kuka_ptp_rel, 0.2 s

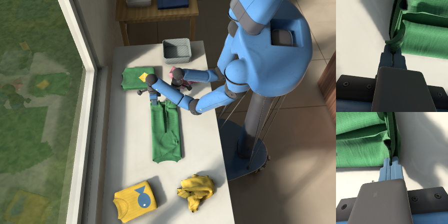R joints -28 6 114 10 -105 21, 433 16 70, 13 27 -96, 21 -95 -23, 3. L joints -21 28 83 -2 -112 -148, 555 39 69, -1 3 -100, -20 98 4, 7. Torso joints 633. Base. Camera 217 1176 1676, 12 -55 -83, -99 -15 -5

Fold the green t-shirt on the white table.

R: PTP_REL {A1 -0.05, A2 -0.34, A3 -0.58, A4 -0.08, A5 0.93, A6 -0.14}
R: GRIP(1.8)
L: PTP_REL {A1 0.02, A2 -0.30, A3 -0.55, A4 0.01, A5 0.87, A6 0.01}
L: GRIP(5.8)
SET_torso({t1 11.2})
